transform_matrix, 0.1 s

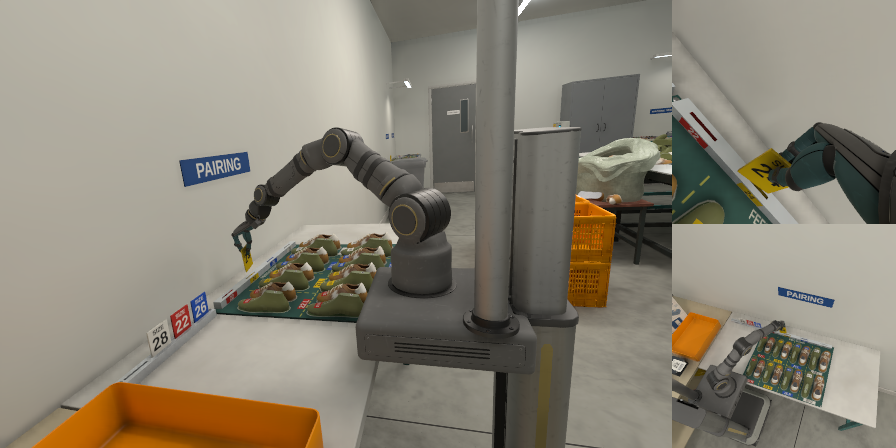R 627 -211 128, 3 -11 -99, 100 0 3, 1, tips 13 32 105, 18 44 106, 4 47 105. Base. Camera 31 733 464, 27 -93 -24, -96 -26 -9
matrix: 0.006 1.000 0.028 0.627 0.994 -0.003 -0.110 -0.211 -0.110 0.029 -0.994 0.128; gripper: 0.001; thumb: 0.013 0.032 0.105; index: 0.018 0.044 0.106; middle: 0.004 0.047 0.105
base: 0.000 0.000 0.000

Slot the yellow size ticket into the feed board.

matrix: 0.007 0.999 0.031 0.645 0.994 -0.004 -0.113 -0.243 -0.113 0.032 -0.993 0.116; gripper: 0.000; thumb: 0.014 0.039 0.103; index: 0.018 0.043 0.105; middle: 0.004 0.046 0.105
